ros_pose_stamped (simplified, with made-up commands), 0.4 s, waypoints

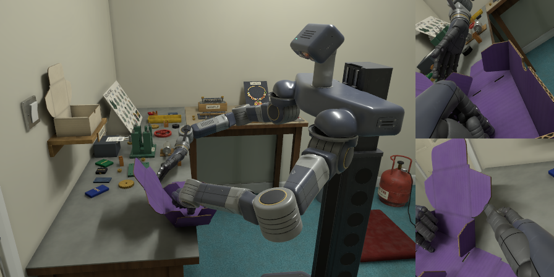R 494 -166 854, -36 76 -53, 92 40 -5, 29, tips 55 104 74, 27 143 96, 5 154 102, -18 146 97, -39 123 85. L 474 27 814, 4 -25 -97, -16 95 -25, 0, tips 21 -44 80, 17 -48 125, 6 -43 75, -10 -41 66, -22 -39 60. Base. Camera 492 1001 1466, -8 -93 -36, -100 9 0
right_pose: {position: {x: 0.4945, y: -0.1661, z: 0.8537}, orientation: {x: -0.491, y: -0.725, z: -0.245, w: 0.417}}
right_gripper: {position: 0.0293}
right_thumb: {thumb_x: 0.0555, thumb_y: 0.1041, thumb_z: 0.0742}
right_index: {index_x: 0.0271, index_y: 0.1430, index_z: 0.0964}
right_middle: {middle_x: 0.0046, middle_y: 0.1538, middle_z: 0.1016}
right_ring: {ring_x: -0.0179, ring_y: 0.1457, ring_z: 0.0970}
right_little: {little_x: -0.0395, little_y: 0.1232, little_z: 0.0847}
left_pose: {position: {x: 0.4741, y: 0.0268, z: 0.8143}, orientation: {x: -0.081, y: 0.989, z: -0.127, w: 0.009}}
left_gripper: {position: 0.0000}
left_thumb: {thumb_x: 0.0208, thumb_y: -0.0440, thumb_z: 0.0802}
left_index: {index_x: 0.0171, index_y: -0.0485, index_z: 0.1247}
left_middle: {middle_x: 0.0060, middle_y: -0.0434, middle_z: 0.0746}
left_ring: {ring_x: -0.0100, ring_y: -0.0405, ring_z: 0.0662}
left_little: {little_x: -0.0220, little_y: -0.0391, little_z: 0.0600}
base: {forward: 0.0000, left: 0.0000, turn_left: 0.000}

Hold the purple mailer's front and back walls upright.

right_pose: {position: {x: 0.4978, y: -0.1585, z: 0.8554}, orientation: {x: -0.523, y: -0.672, z: -0.259, w: 0.456}}
right_gripper: {position: 0.0296}
right_thumb: {thumb_x: 0.0553, thumb_y: 0.1039, thumb_z: 0.0742}
right_index: {index_x: 0.0271, index_y: 0.1430, index_z: 0.0974}
right_middle: {middle_x: 0.0046, middle_y: 0.1541, middle_z: 0.1009}
right_ring: {ring_x: -0.0180, ring_y: 0.1470, ring_z: 0.0958}
right_little: {little_x: -0.0399, little_y: 0.1231, little_z: 0.0844}
left_pose: {position: {x: 0.4742, y: 0.0260, z: 0.8016}, orientation: {x: -0.080, y: 0.990, z: -0.120, w: 0.009}}
left_thumb: {thumb_x: 0.0208, thumb_y: -0.0441, thumb_z: 0.0801}
left_index: {index_x: 0.0141, index_y: -0.0632, index_z: 0.1276}
left_middle: {middle_x: 0.0059, middle_y: -0.0433, middle_z: 0.0754}
left_ring: {ring_x: -0.0101, ring_y: -0.0401, ring_z: 0.0670}
left_little: {little_x: -0.0222, little_y: -0.0386, little_z: 0.0602}
base: {forward: 0.0001, left: 0.0000, turn_left: 0.000}
